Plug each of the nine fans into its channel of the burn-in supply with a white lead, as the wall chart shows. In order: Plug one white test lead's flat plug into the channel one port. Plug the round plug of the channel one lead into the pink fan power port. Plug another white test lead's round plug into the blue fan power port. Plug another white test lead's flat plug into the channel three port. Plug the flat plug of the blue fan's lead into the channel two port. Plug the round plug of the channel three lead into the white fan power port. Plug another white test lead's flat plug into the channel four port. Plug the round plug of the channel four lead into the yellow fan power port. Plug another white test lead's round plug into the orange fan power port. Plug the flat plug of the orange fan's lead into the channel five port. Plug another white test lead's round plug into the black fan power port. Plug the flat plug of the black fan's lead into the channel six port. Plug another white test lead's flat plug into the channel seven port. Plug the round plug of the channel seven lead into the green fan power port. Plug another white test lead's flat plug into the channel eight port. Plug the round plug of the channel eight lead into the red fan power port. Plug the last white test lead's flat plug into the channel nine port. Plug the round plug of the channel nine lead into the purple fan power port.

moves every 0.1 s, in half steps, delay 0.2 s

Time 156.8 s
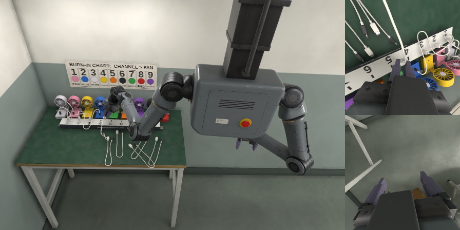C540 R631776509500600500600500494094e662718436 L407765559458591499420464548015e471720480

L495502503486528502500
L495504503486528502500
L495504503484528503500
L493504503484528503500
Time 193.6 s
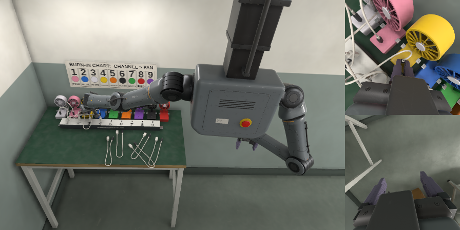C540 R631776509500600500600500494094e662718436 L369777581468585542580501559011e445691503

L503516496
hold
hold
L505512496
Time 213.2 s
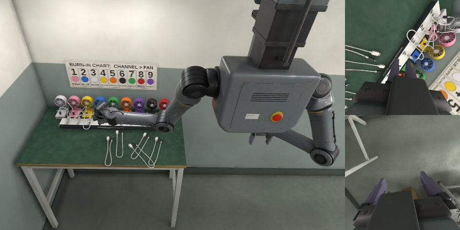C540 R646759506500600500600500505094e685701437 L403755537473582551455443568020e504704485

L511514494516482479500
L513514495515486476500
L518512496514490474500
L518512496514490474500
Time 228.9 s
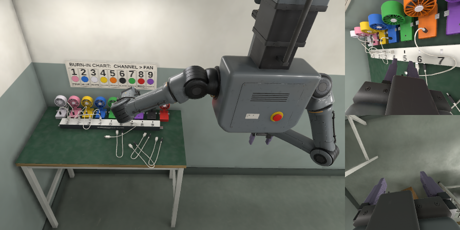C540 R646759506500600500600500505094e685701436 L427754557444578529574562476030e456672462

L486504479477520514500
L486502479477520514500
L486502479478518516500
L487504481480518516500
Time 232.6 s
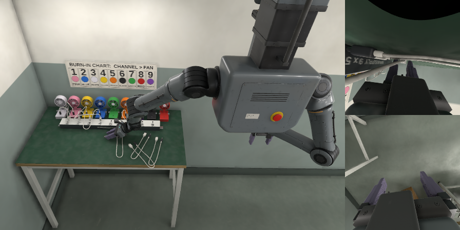C540 R646759506500600500600500505094e685701436 L411784535416554503497500400026e468682482

hold
L500498500500500500474
hold
L500500500
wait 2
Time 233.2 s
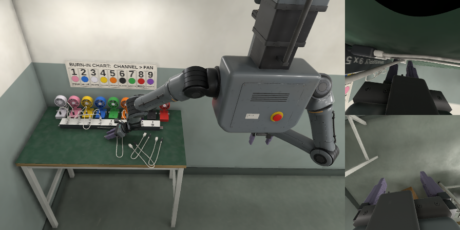C540 R646759506500600500600500505094e685701436 L411784535416554503497500400026e468682482

hold
hold
hold
hold
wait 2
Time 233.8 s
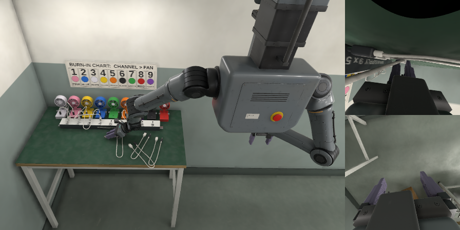C540 R646759506500600500600500505094e685701436 L411784535416554503497500400015e468682482

hold
L498486501501494496500
L499472503501486491500
L498462505502480487500
L500460506502476482500
L501464508503474480500
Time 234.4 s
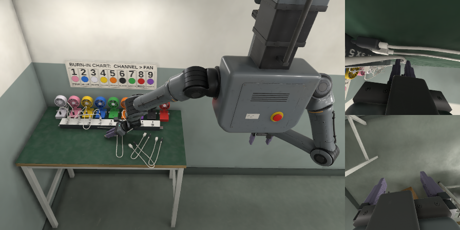C540 R646759506500600500600500505094e685701436 L411781535418557499502500400015e466680481

L498468513506474481500
L500472519506474481500
L503476520506474481500
L505480520506476481500
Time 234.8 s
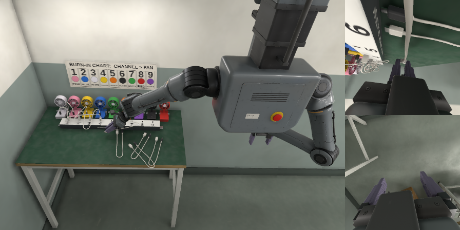C540 R646759506500600500600500505094e685701436 L411773537428568486521502402015e465678481

L502482518506476481500
L502484518508474480500
L504486518508474480500
L507490514506476481500
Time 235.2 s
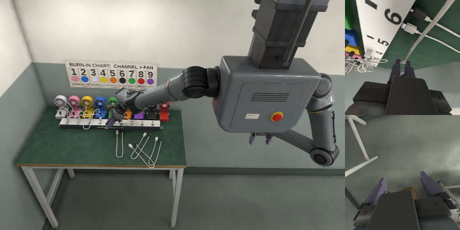C540 R646759506500600500600500505094e685701436 L412769542443579478539502408015e467677488

L506492511509476482500
L505494507513474489500
L504496505515472495500
L504496505515472495500
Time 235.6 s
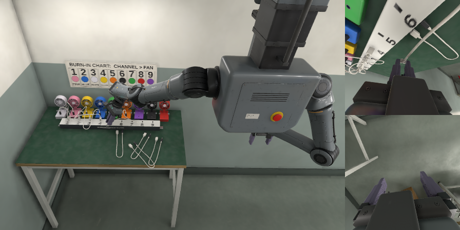C540 R646759506500600500600500505094e685701436 L413766545460588473557501418015e470674496

L503496508517472494500
L500496506518474496500
L501496504516474497500
L504496505516472497500
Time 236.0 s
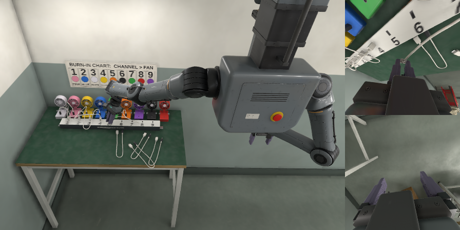C540 R646759506500600500600500505094e685701436 L414765546469592476572506431015e469673497

L502496506518472496500
L501496504518472496500
L501496504516472497500
L504496505516474497500
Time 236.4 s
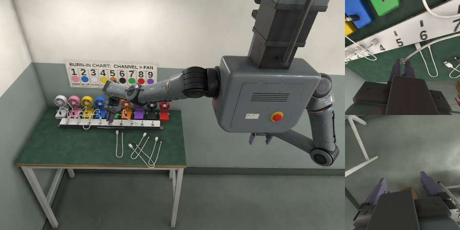C540 R646759506500600500600500505094e685701436 L415764547477596484586513451015e468673494

L504498505518474496500
L502498506517472494500
L502496506517472494500
L504498505518474496500
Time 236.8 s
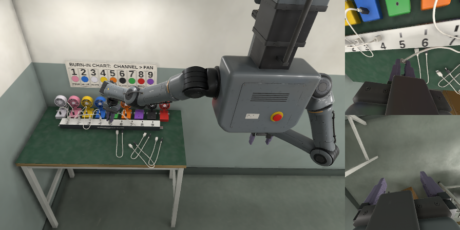C540 R646759506500600500600500505094e685701436 L415764548482598492595515472015e467675490

L503498503516474497500
L504498505516472497500
L503498508518472496500
L502498506518472496500e498510475
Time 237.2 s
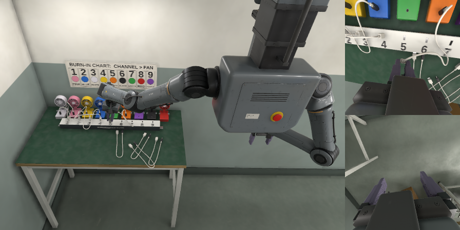C540 R646759506500600500600500505094e685701436 L416763549486599501599514495015e466677485

L501498504518472496500
L500498506518474496500
L503500508517474494500
L503498508518472496500
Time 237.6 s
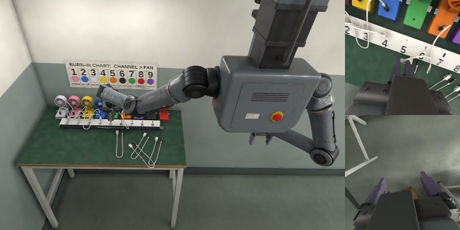C540 R646759506500600500600500505094e685701436 L416762551488599512598510519015e466680480

L501498508516472497500
L500500506515472499500
L501500508511472502500
L502500506508470504500
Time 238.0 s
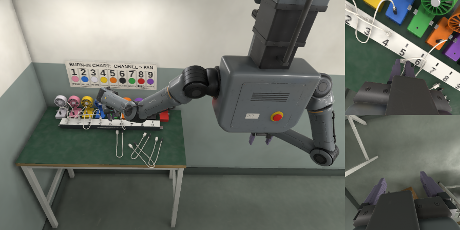C540 R646759506500600500600500505094e685701436 L417762552488597522592503540015e468684474

L504500505506470506500
L504502505505470507500
L506504506505468507500
L507502508505468509500
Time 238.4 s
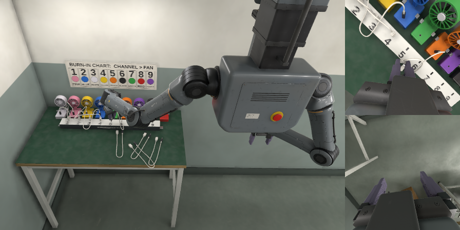C540 R646759506500600500600500505094e685701436 L417762554479595525580502560015e471689470

L509504507505468507500
L509506507505470507500
L508506510505470507500
L508506510503468508500
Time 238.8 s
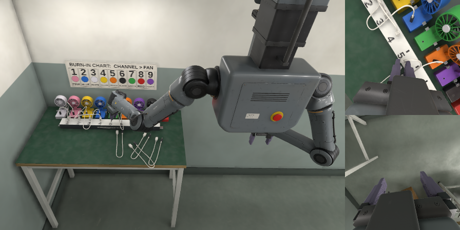C540 R646759506500600500600500505094e685701436 L419763555470593522565503576015e475693468

L508506510503468509500
L508508510505470509500
L506510511505470507500
L503510514505468507500
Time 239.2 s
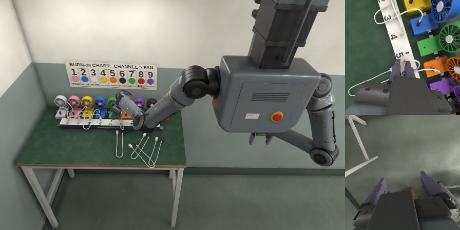C540 R646759506500600500600500505094e685701436 L421764558459590515542504591015e478695470

L502510518505468507500
L497514516505470507500
L489518517504470505500
L474520518501476504500
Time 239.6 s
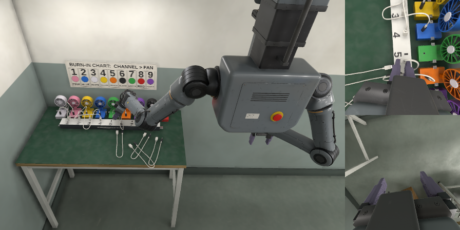C540 R646759506500600500600500505094e685701436 L422767561452587507518502598015e480695475

L466518518501482502500
L476510511
L492504503500498500500
hold
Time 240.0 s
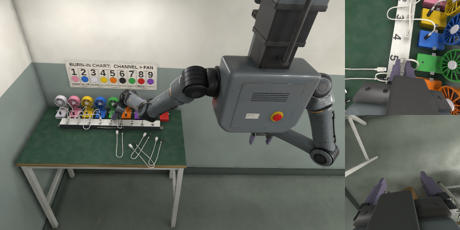C540 R646759506500600500600500505094e685701436 L416771564448586499499501600015e482690489

hold
hold
L502502499
L504504499
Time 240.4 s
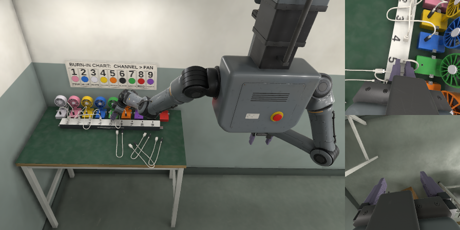C540 R646759506500600500600500505094e685701436 L416772565448586499498501600015e482689491

hold
hold
hold
L498504501
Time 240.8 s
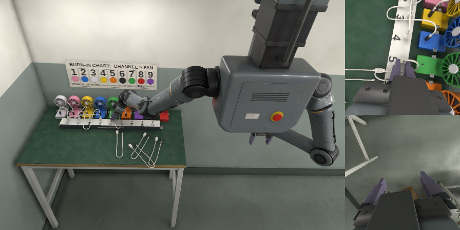C540 R646759506500600500600500505094e685701436 L416772564448586499498501600015e482689491

L498508501
L500508500
L501508502
L502510499
L502512499
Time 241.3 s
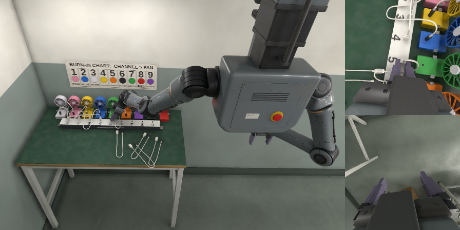C540 R646759506500600500600500505094e685701436 L416773565448586498498501600015e482689492

L502514499500502500500
L504516499
L504518499
L504516499
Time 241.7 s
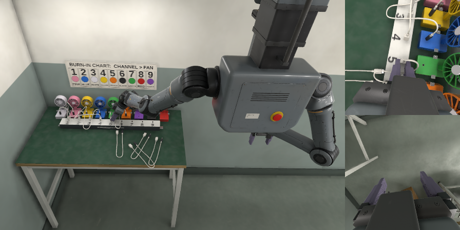C540 R646759506500600500600500505094e685701436 L416774565448585498498501600015e483688493

hold
hold
L501508497
L501504497
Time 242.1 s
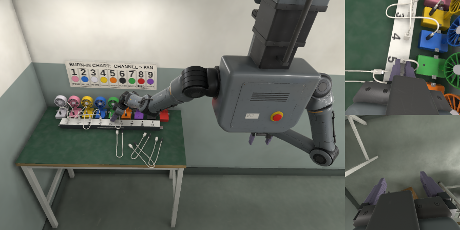C540 R646759506500600500600500505094e685701436 L416775565447585498498501600015e483688494

L502498499
L502494499
L500492500
hold
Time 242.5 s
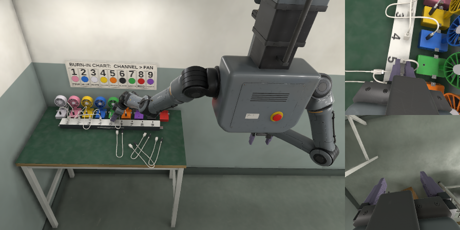C540 R646759506500600500600500505094e685701436 L416775565448585499499501600015e483689493

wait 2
L502498499
L502502499
L502508499
L504512499
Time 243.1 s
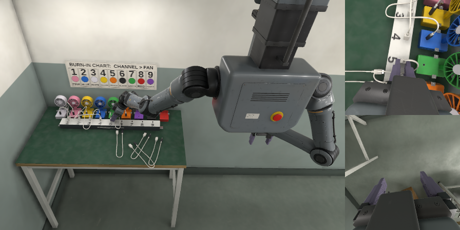C540 R646759506500600500600500505094e685701436 L416775564448585499499501600015e483689493

L504516499
L503518497
hold
hold
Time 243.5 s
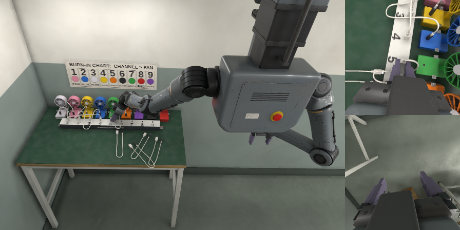C540 R646759506500600500600500505094e685701436 L416775565447585498498501600015e483688494

L503514497
L503508497
L502502499
L502498499
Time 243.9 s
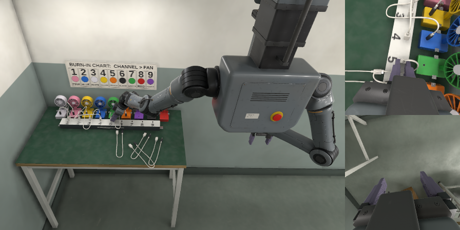C540 R646760506500600500600500505094e685701436 L416775565447585498498501600015e483689494

L502496499
hold
hold
L502496499500498500515
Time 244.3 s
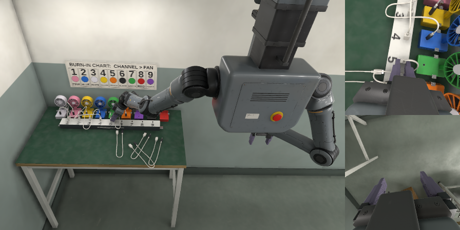C540 R646759506500600500600500505094e685701436 L416775565448585499499500600015e483689493

L502496499500498500510
hold
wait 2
L498500501
hold
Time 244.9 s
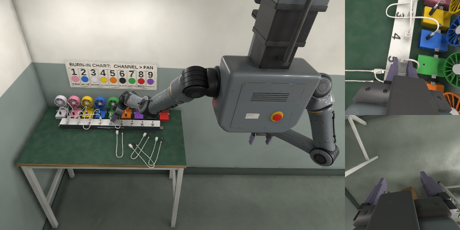C540 R646759506500600500600500505094e685701436 L416775564448585499498500600025e483689492

hold
hold
L506476500500500500496
L513448500
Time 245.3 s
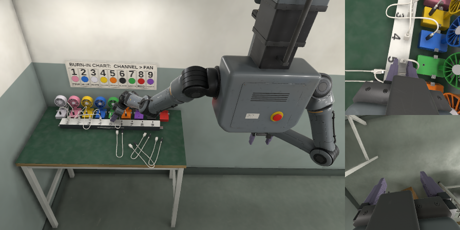C540 R646759506500600500600500505094e685701436 L416775565448585499498500600025e483689493

L516422498e480514450
L520406502498500501506
L520414502
L517438500501498497500
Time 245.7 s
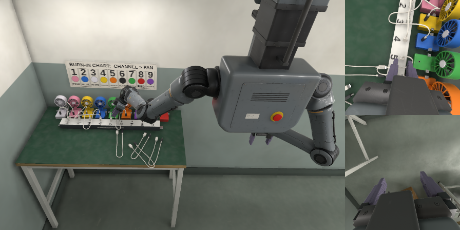C540 R646759506500600500600500505094e685701436 L419761565448585499498500600021e480691485

L515468499509492497500
L510490499518486496500
L509500495521484495500
L507502491523482494500
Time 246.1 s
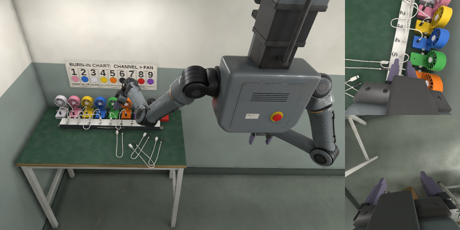C540 R646759506500600500600500505094e685701436 L422750565449586501494495600021e480693479

L506500487525482493500
L505500485525482493500
L505500483523482494500
L505500483523482494500
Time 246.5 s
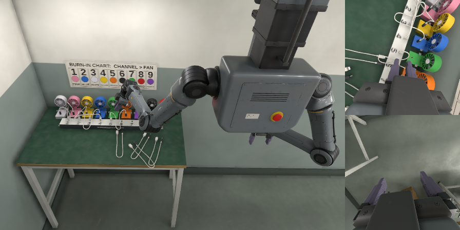C540 R646759506500600500600500505094e685701436 L424750563453587511480477595021e485698474

L505500483525482493500
L505500483525482493500
L505500483523482494500
L504498486523482494500
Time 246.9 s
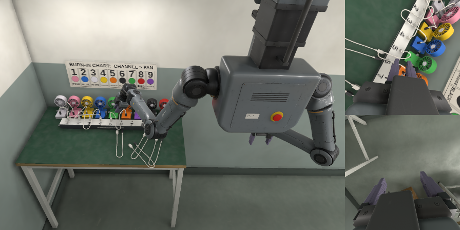C540 R646759506500600500600500505094e685701436 L425750559455587521466462586021e492703468

L504500488525482491500e539516490
L506500492523484488500e542516500
L506502494523484486500
L508504493523484486500
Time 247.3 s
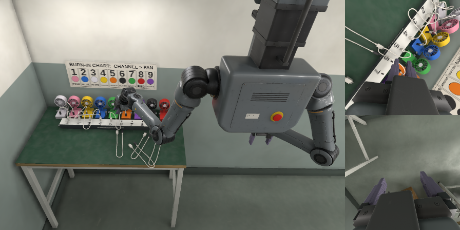C540 R646759506500600500600500505094e685701436 L426750556457585531452450572021e500707465

L507504491521484486500
L507506491520484484500
L506506492522484484500
L506508494523484486500
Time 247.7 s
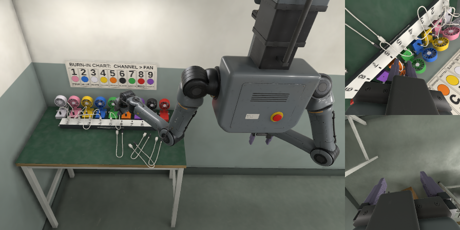C540 R646759506500600500600500505094e686701437 L428750554462584540438445556021e512710468

L506508494523484486500
L506508492523484486500
L504510494521484486500
L505512496520484484500
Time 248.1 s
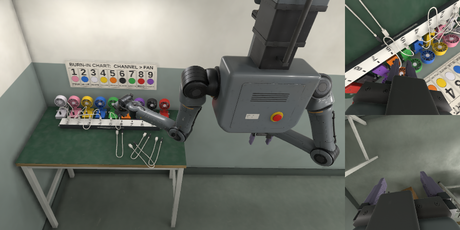C540 R646759506500600500600500505094e685701437 L429752553467580550425445537021e522710475

L505512496521486482500
L507514495521490480500
L505516496520490478500
L506520498520490478500
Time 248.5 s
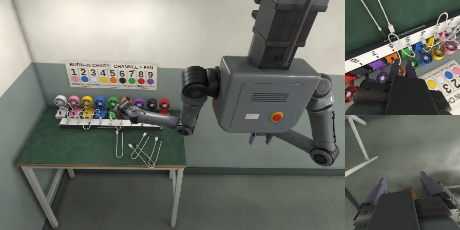C540 R646759506500600500600500505094e685701437 L430754552470575558416450521021e529708484

L506522498520490478500
L507526495518490479500
L505530496518492479500
L506532498520492478500e468492511
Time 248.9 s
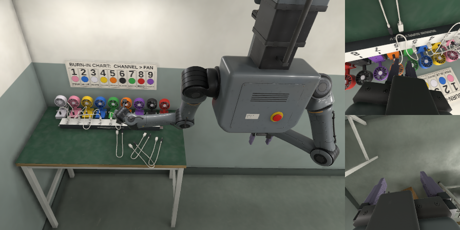C540 R646759506500600500600500505094e685701437 L432759551478569569407464506021e528704493

L506532498520490478500
L504536494519490476500
L506546494517490477500
L504550492515490478500
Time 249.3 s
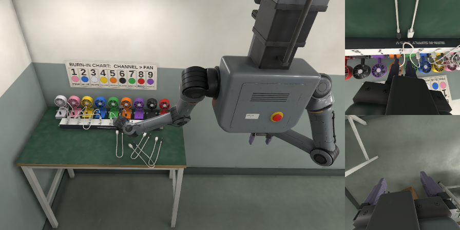C540 R646759506500600500600500505094e685701436 L433766550483561577402480495021e522702496

L506548494512492479500
L504538494507494485500
L501522497502496493500
hold
